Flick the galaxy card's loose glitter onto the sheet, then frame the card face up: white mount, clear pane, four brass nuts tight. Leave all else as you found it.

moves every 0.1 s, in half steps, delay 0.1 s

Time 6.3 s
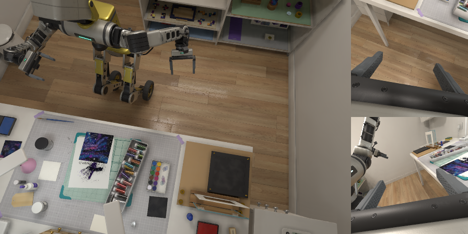C572 R335726389594507466465511407110e275768463 L513740394508573432400508498110e463666387

hold
R500496500 L500496500
R500484500e500484500 L500484500e500484500
R500470500e500468502 L500468500e502468500
R500458500e500458500 L500456500e500458500
R500448500e497454495 L500450500e496456501
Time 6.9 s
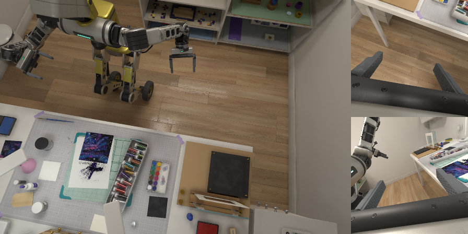C572 R335720389594507466465511407110e275762463 L513734394508573432400508498110e462660387

R500448500e497454495 L500450500e496456501
R500456500e500458500 L500456500e500458500
R500460500e500458502 L500458500e500458500
R500458500e500458500 L500458500e500458500
R500460500e500458500 L500460500e500458500
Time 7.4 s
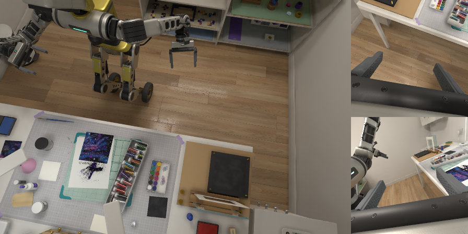C572 R335707389594507466465511407110e274750462 L513721394508573432400508498110e462648387

R500460500e500460500 L500462500e500458500
R500460500e500460500 L500462500e500460500
R500466500e503464504 L500466500e504462499
R500480500e505474507 L500480500e508470500
hold
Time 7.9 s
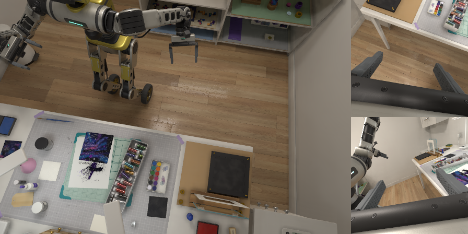C572 R335698389594507466465511407110e275740463 L513712394508573432400508498110e463638387

hold
hold
hold
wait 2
R500500500 L500498500
L500496502502500500500
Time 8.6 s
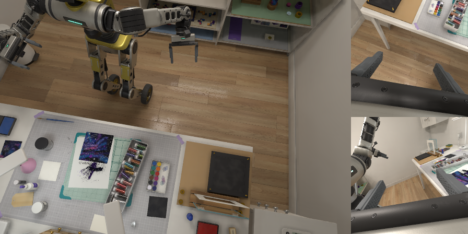C572 R335698389594507466465511407110e275740463 L513712394508573432400508498110e463638387

L503496504505502497500
L503494505507502496500
L503492505507502496500
L504492507509504496500e493510485
L505490507511504494500e492514481
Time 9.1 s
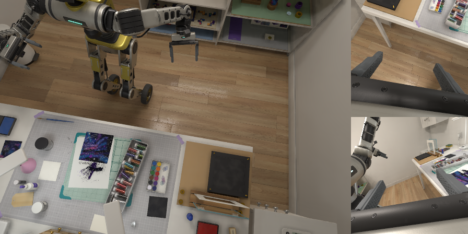C572 R335698389594507466465511407110e275740463 L514710396509577437401512501110e461639385

L506488509513504493500e488512480
L506484509515506493500e484512481
L504480511517506493500e482516479
L504478509519506492500e481518477
L506478509522508489500e479520476
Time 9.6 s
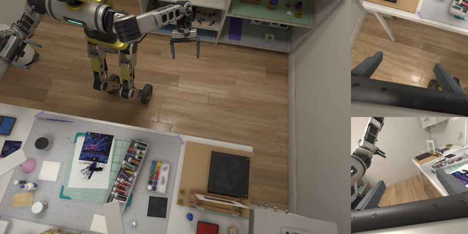C572 R335698389594507466465511407110e275740463 L515706398511585449402518508110e457643379

L506476509524508489500e478522474
L504472509526508489500e476526472
L502468508527508491500e476530472
L499466506529508490500e474534471
L497464505532508488500e472536471
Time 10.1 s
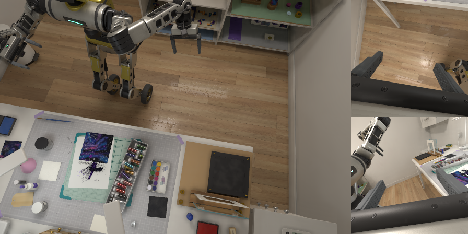C572 R335698389594507466465511407110e275740463 L516699401516593468405523519110e450650372

L496462503534508487500e469540469
L494460499536508487500e470546471
L491458494538508486500e468550472
L486456489540506486500e468554474
L483456487542506486500e469558476
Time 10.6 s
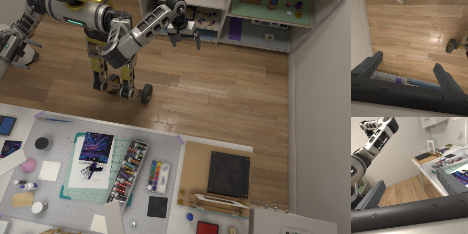C572 R335698389594507466465511407110e275740463 L514688400528596499410526535110e441663364

L478456482544506485500e467564478
L473456475546506485500e466570480
L467456470547504482500e466574484
L462460465547504482500e469574490
L455464460549502480500e466580494
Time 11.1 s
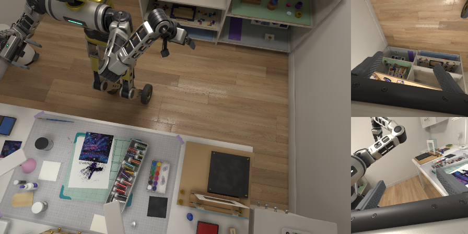C572 R335698389594507466465511407110e275740463 L506676394543583536416521550110e432682359

L448468455549502478500e471584500
L443474450548502476500e473588505
L439480451544502473500e476588511
L432486454537502470500e481588516
L429490463526504466500e490588522
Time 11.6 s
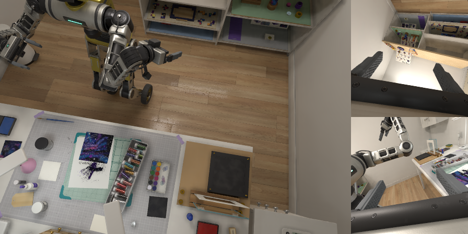C572 R335698389594507466465511407110e275740463 L491668381559548565421517559110e425706361

L432496477513510463500e503586526
L441500491497516462500e515576526
L451500500485524464500e523562522
L455496501481532465500e529550521
L457496498480538463500e533546522
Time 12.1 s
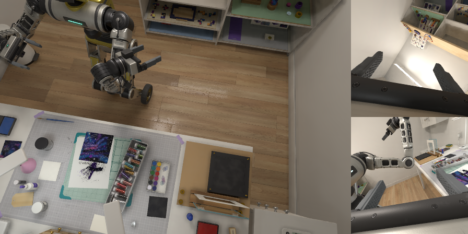C572 R335698389594507466465511407110e275740463 L475667377580522555441540570110e429725368

L456496494480542461500e537542521
L453492491479544457500e538536519
L447490488477542456500e540530519
L438490488472542452500e540524519
L432490487468542451500e544520516
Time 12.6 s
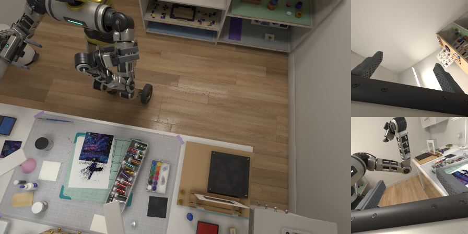C572 R335698389594507466465511407110e275740463 L461665374598493516493569572110e439735374

L429492490464544450500e546514515
L425496490460546453500e547508513
L423502493460550455500e547504513
L423512493463554458500e549504513
L424522495468558460500e552502514
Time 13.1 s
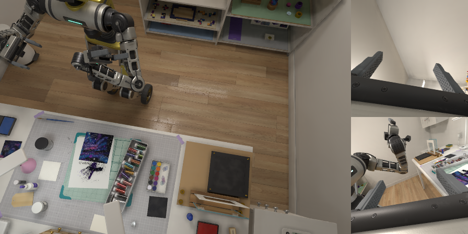C572 R335698389594507466465511407110e275740463 L438666372582446480557577529110e452737377

L422526495476562460500e554496514
L415524494485562454500e560486513
L400518489491560436500e573468510
L382514479498550417500e586448503
L376516470503532402500e588432503
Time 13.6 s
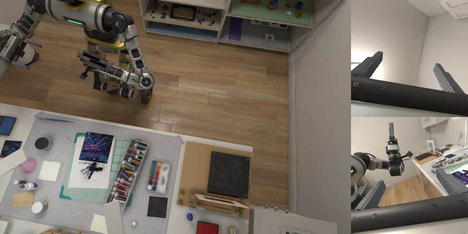C572 R335698389594507466465511407110e275740463 L416672370532416457588543482110e470731380

L382526462504516397500e583424508
L402542456503504402500e576422513
L423558450502498406500e569424521
L441570450502498410500e563428528
L458576455504498418500e555436532
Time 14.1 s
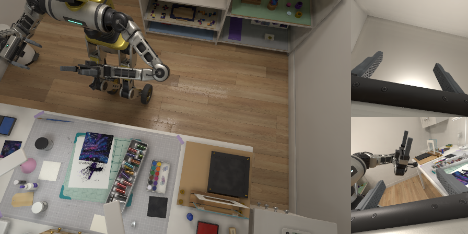C572 R335698389594507466465511407110e275740463 L388685357446431452584453472110e489712385

L471578467501502424500
L474574483499508431500
L472570502496512438500
L467564519493518444500
L462560534488526447500
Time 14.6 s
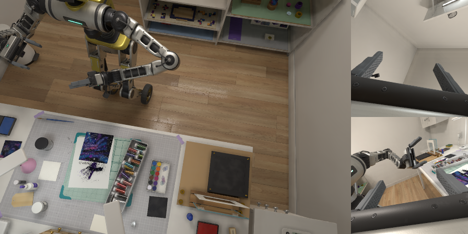C572 R335698389594507466465511407110e275740463 L381703354414471457543415470110e497702391

L458556545482530449500
L458554553476534452500e489504486
L458554557473534454500e484514481
L464554554469532457500e477518474
L469550551466532460500e475516474
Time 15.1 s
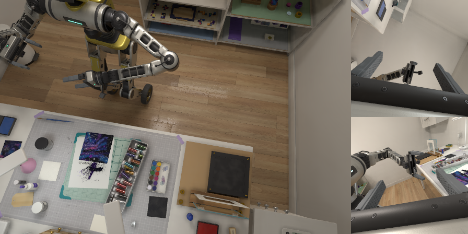C572 R335698389594507466465511407110e275740463 L369720369401512490490401488110e494704387

L476550535464528460500e470518473
L483548526464526460500e470518473
L489546516464522462500e471518475
L493542505464516464500e469516476
L497536495465512466500e469516478
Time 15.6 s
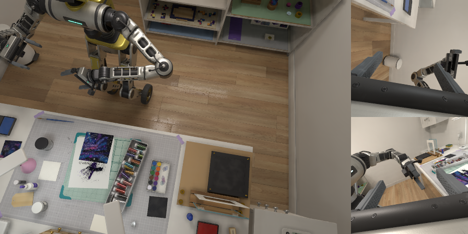C572 R335698389594507466465511407110e275740463 L365732375409542501459412523110e485709380

L501530485465510468500e474518481
L504526479466508470500e474518483
L507520472468504472500e472514483
L508512470470500473500e473514485
L508508468471498475500e473514485
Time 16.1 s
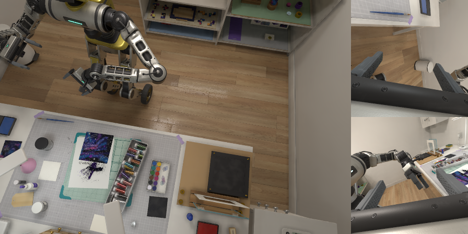C572 R335698389594507466465511407110e275740463 L365739370425565490440438551110e478713375

L509504465473496477500e473514487
L511500463475494478500e471512487
L513496465476494480500e476512491
L514492467478494482500e478512492
L514490469480492483500e478510492
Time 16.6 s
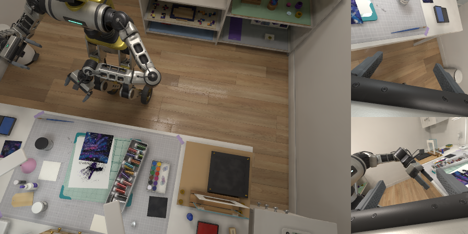C572 R335698389594507466465511407110e275740463 L368739360440574470428466560110e471716372

L515490471483490485500e478510492
L515490473483490487500e478510494
L515488475485490487500e480510494
L514486477487490488500e480508494
L512488479488490490500e483506495
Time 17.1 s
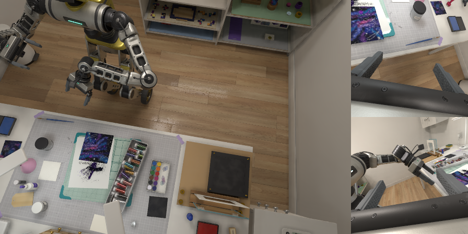C572 R335698389594507466465511407110e275740463 L373735352454575452419487557110e465719370

L513490481490490492500e485506497
L513488485492492491500e487506496
L512490487493492493500e487506496
L510492488493492495500e489504498
L508492490495494495500e491504498
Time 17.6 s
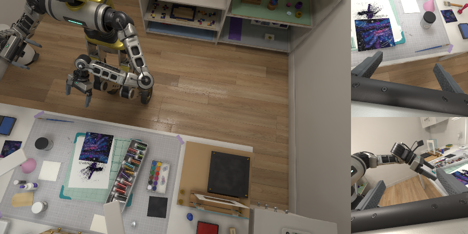C572 R335698389594507466465511407110e275740463 L376733348463574444414496551110e462720370

L509492492497496496500e494502499
L505496495497496496500e496502499
L504498497e496502499
L502498500
hold
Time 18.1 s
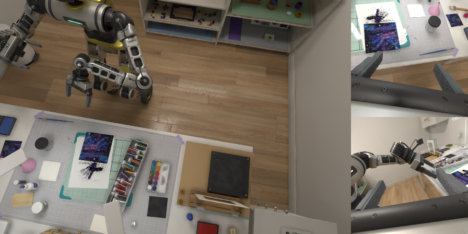C572 R335698389594507466465511407110e275740463 L377731347467573441412500548110e461721369

hold
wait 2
R504494499498500498500
R508484500493498493500e498496498
R512474500489498488500e496494499
R516462499487498484500e495492495
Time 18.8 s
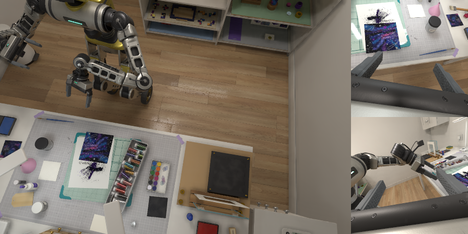C572 R336696389594503466466509406110e274740463 L378731347467573441413500548110e461721369

R520452498482498481500e494492491
R520444496481500477500e492490491
R517440495480502473500e490488492
R512436489482504469500e490486490
R509436484485508466500e490486490
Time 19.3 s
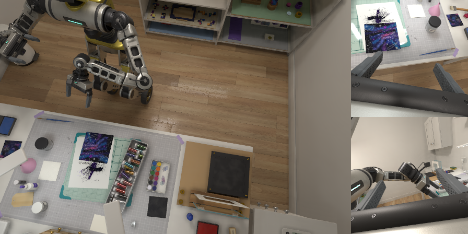C572 R341681388592478468467500405110e272736460 L378731347467573441412500548110e461721369

R504440477489514465500e490486490
R497448466493520467500e490484490
R491460455500526469500e490482490 L500500500
R485476446509532474500e488482492
R484498438517536480500e488482492
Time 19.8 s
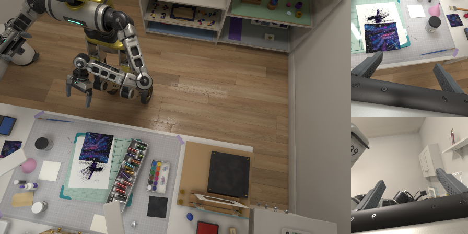C572 R341667379574450455452507413110e269731457 L378731347467573441413500548110e461720370

R482522432524538489500e488480492
R482546430532538498500e488478492
R483570434538538505500
R486594440546536515500e487476494
R487610454547532523500e487474494
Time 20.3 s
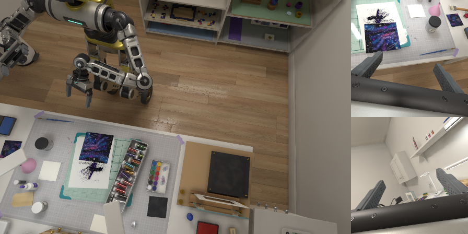C572 R337679361550466421426529440110e266726455 L378731347467573441412500548110e461721369

R488624470551528531500e487476496
R485630487552522535500e489478498
R487630505552514537500e490478500
R485626519551510539500e491480498
R486616531549504539500e491482498
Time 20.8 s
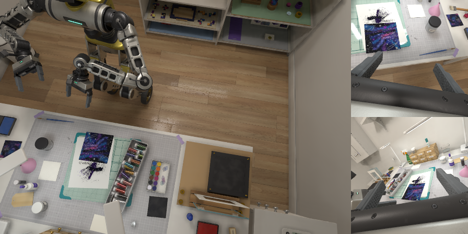C572 R333713357534520408407524471110e263721454 L378731347467573441413500548110e461720369

R485602540544500536500e493484497
R484588542539498531500e494486499
R486572542534496526500e496490499
R487556537527496523500
R490542531522496518500
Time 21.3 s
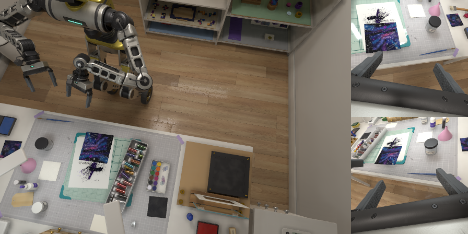C572 R329739368521562425403503475110e262717454 L378731347467573441412500548110e461721369

R494526522514498511500
R496512511507498505500
hold
hold
hold
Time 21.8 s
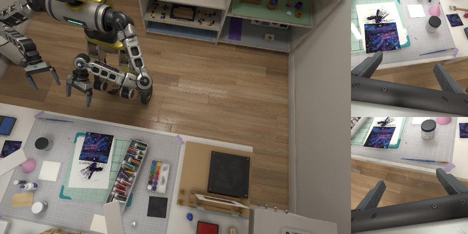C572 R328742371519568430404500473110e261717454 L378731347467573441413500548110e461721369

B501500503
B505500514
B510500530
R502500498 L502502498 B516501545
R504500497 L504502497500498500500 B520501557
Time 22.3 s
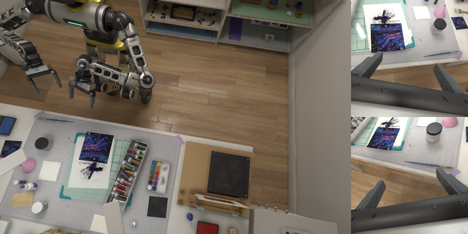C572 R334742363525568431406500466110e261717440 L386731343472573438409500541110e467721372

B522501565
B523501569
B523502567
B521502562
B518501552
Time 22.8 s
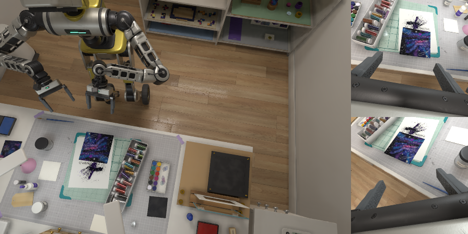C572 R359742341541568440417500444110e269717397 L414731334489573433401500517110e485721382

B513500538
R498500500 L498498500 B508500522
B504500505
R496500503 L498498500 B507500486
R496500501 B515500467
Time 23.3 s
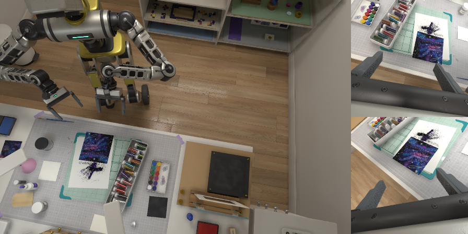C572 R364742334544568441420500440110e272717386 L419731330492573432401500512110e489721383

L495502497500502500500 B525499451
R499502496 B531498442
B532498440
R498500502 B529499444
B523499455
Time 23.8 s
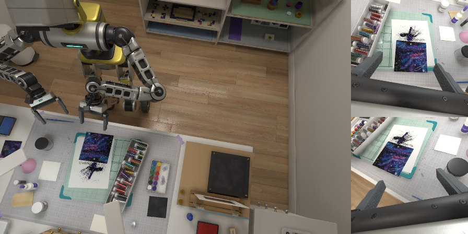C572 R343742326532568434410500456110e263716395 L397731311478573435405500532110e475721348

B514499472
R502500500
L505498503
hold
hold
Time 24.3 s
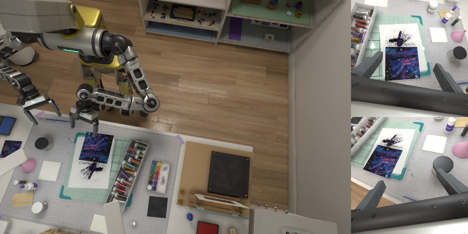C572 R338742324529568433408500461110e261717398 L391731307475573436407500536110e471721341

hold
hold
R509508482500498500493 L497512495498502500495
R519518462500496500479 L491526485498502500484
R529528439498494498500 L487542476496504503500
R536534424498494498485 L484552473495506503490
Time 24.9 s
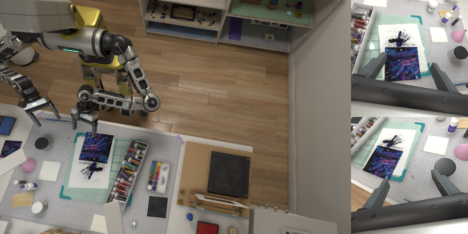C572 R341745319530568433409500459089e265721392 L390735305474572436407500537094e471723342

R541538417498492498500 L484558471495506503500
R541538417496492499486 L482556471495504503489
R539538417496492499500 L482556471495504503500
R541538417498492498486 L482556471495506503489
R541538417498492498500 L482556469495506503500
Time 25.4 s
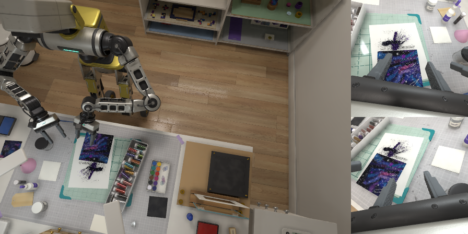C572 R353756294537566434413500451046e278728377 L385752296469568434409500542062e471729346

R540538415496492499486 L482558471495506503490
R541540417496492499500 L482558471495506503500
R541538417497494496485e555478440 L482556471495506503489
R541538417497492496500e554456434 L482556471495506503500
R535534422496492499500e559448435 L484552473494504501500
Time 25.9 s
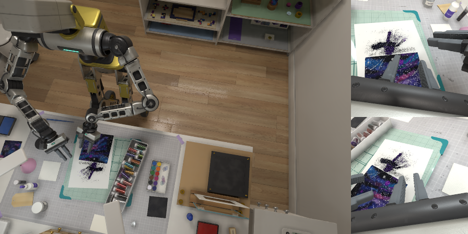C572 R363766273542564436416501446017e294725361 L380766288464564432412500547041e468734348

R521520451e538448454 L491532484496502501500
R504504481e511448471
Re500450480
Re502450481
Re507450482
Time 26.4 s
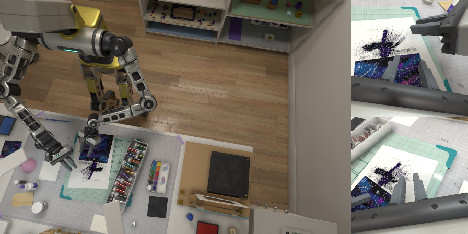C572 R367770265544563436418500443017e299711352 L378772286463563432412500548041e467736349

Re507452486 L500500500
Re513454485
Re517458484
Re516462489
Re515470491
